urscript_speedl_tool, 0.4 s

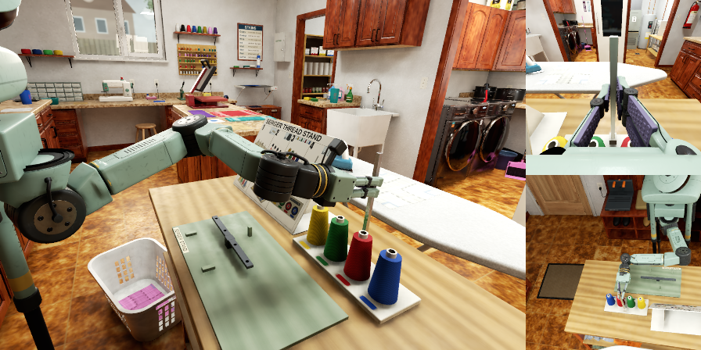R 239 234 565, 87 23 45, 46 0 -89, 9. Base. Camera 448, 1 36 93, 100 -2 0

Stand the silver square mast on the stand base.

speedl(in_tool([-0.021, 0.000, 0.006, 0.00, 0.00, 0.00]), a=5)
rq_move(255)
set_base([0.000, 0.000, 0.000])
